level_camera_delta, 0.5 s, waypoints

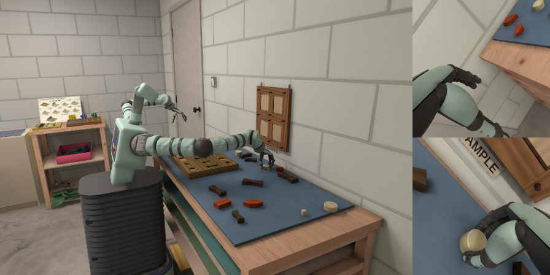R 307 536 1332, 1 100 0, 92 -1 40, 34, tips 13 15 105, 18 61 105, 3 62 105. L -227 423 2041, 0 100 -1, -99 0 -15, 81, tips 13 10 103, 18 -89 104, 3 -90 105. Base. Camera 568, -1 27 96, 100 3 0

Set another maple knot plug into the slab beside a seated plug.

R487462510500500500482t501522494i500486497m501492498 L500500500
